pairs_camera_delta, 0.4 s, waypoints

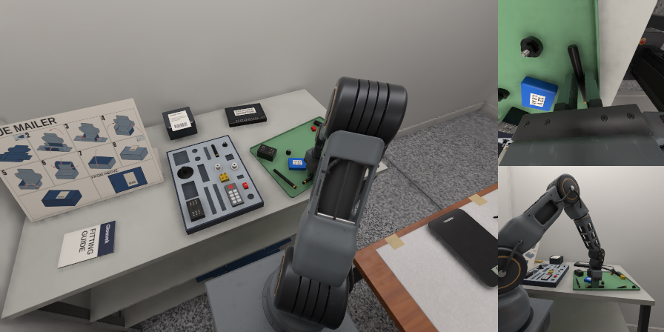R 242 33 820, 0 64 77, 55 65 -53, 16. Base. Head -21 50. Camera 672, 0 -64 -77

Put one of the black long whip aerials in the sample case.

position x=+1 y=-1 z=-1 grip=-16 | base forward=+0 left=+0 turn_left=+0.0
